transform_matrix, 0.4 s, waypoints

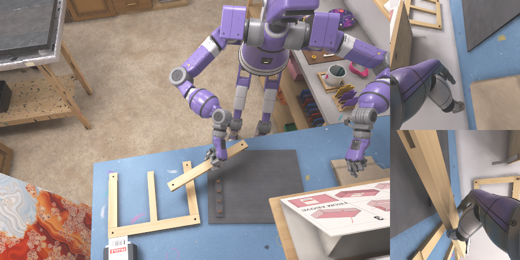R 606 -213 114, 44 -54 -72, 77 63 0, 21, tips 15 21 124, 15 69 125, 6 44 63, -10 43 56. L 560 400 167, 45 55 -71, -77 63 0, 32, tips 15 -15 124, 15 -79 125, 6 -43 74, -10 -41 66. Base. Camera 1067 -157 1230, -49 -12 -87, -16 99 -4
right matrix: -0.454 0.774 0.441 0.606 0.558 0.633 -0.536 -0.213 -0.695 0.003 -0.719 0.114; gripper: 0.021; thumb: 0.015 0.021 0.124; index: 0.015 0.069 0.125; middle: 0.006 0.044 0.063; ring: -0.010 0.043 0.056
left matrix: -0.451 -0.773 0.447 0.560 -0.545 0.635 0.548 0.400 -0.707 0.003 -0.707 0.167; gripper: 0.032; thumb: 0.015 -0.015 0.124; index: 0.015 -0.079 0.125; middle: 0.006 -0.043 0.074; ring: -0.010 -0.041 0.066
base: 0.000 0.000 0.000

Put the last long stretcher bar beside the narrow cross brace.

right matrix: -0.453 0.775 0.441 0.605 0.558 0.632 -0.537 -0.212 -0.695 0.003 -0.719 0.114; gripper: 0.006; thumb: 0.015 0.037 0.120; index: 0.017 0.054 0.121; middle: 0.006 0.045 0.063
left matrix: -0.450 -0.773 0.447 0.560 -0.545 0.635 0.548 0.400 -0.707 0.003 -0.707 0.167; thumb: 0.015 -0.014 0.124; ring: -0.010 -0.041 0.067
base: 0.027 -0.015 -0.084
